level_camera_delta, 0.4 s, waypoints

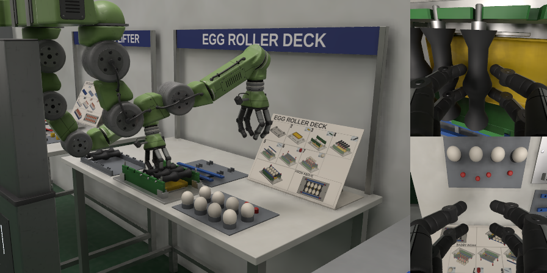R 166 323 1417, 0 100 0, -68 0 73, 30, tips 18 -23 146, 18 23 147, -18 23 147, -18 -23 147. L -181 526 1635, 19 96 -21, -63 29 72, 30, tips 19 22 146, 18 -24 146, -18 -24 146, -18 21 146. Base. Camera 1434, 0 23 97, 100 0 0

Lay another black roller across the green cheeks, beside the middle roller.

R500500500500500500501t500500500i500500500m500500500r500500500 L497484504500500500502t500502500i500499500m500499500r500503500 B500500500
